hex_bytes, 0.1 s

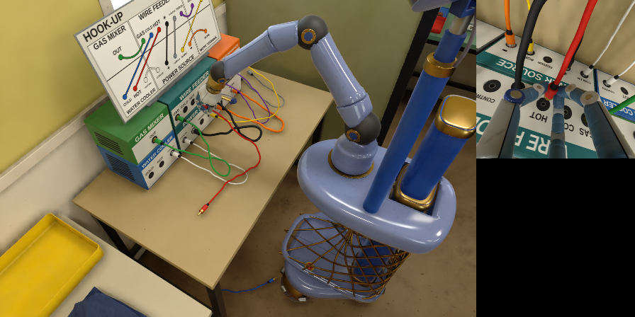R -173 905 1039, -34 89 31, -66 1 -75, 8, tips 0 -20 150, 7 5 146, -2 7 145. Base. Camera 1911, -3 76 64, 100 4 0

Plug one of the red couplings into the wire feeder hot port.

7F37FA8067F07F380AB6B800800800800800800800800800800800800
